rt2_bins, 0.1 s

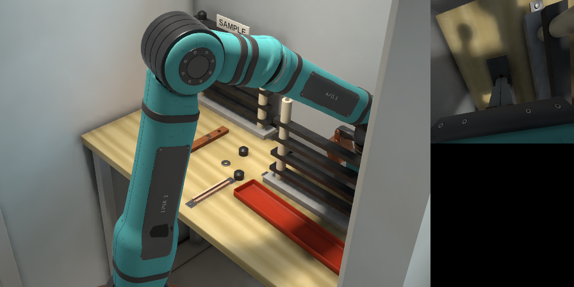R 639 -186 33, -1 -9 -100, -100 7 0, 0. Camera -393 -704 945, 57 59 -57, 72 -69 0

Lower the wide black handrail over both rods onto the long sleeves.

0 128 138 129 124 128 128 174
